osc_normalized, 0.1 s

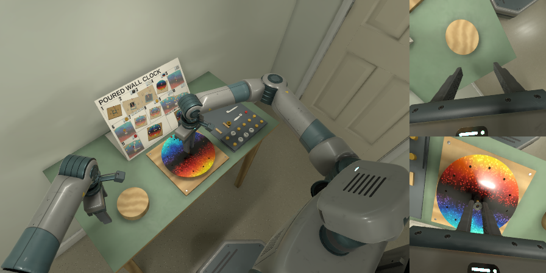R 601 -116 71, -1 0 -100, -15 99 0, 21. L 586 286 155, 0 0 -100, -90 44 0, 80. Base. Camera 198 318 980, 35 -47 -81, -73 -68 8

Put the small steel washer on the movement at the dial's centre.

[-0.002, -0.001, -0.015, 0.000, 0.000, 0.000, 0.85, 0.000, 0.000, 0.000, 0.000, 0.000, 0.000, -0.25, 0.000, 0.000, 0.000]
